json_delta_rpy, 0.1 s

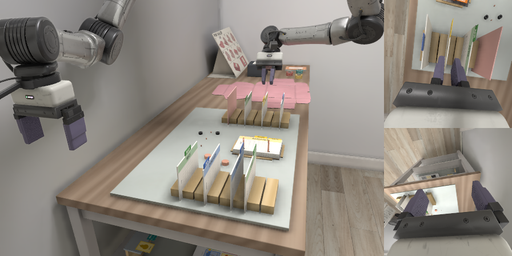R 580 -222 1005, 0 0 -100, 0 -100 0, 94. L -170 78 929, 58 0 -82, 0 -100 0, 18. Base. Camera 949 199 1224, -85 -34 -40, -34 94 -6

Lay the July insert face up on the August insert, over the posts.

{"left": {"position": {"x": 0.9, "y": -0.1, "z": -10.1}}}
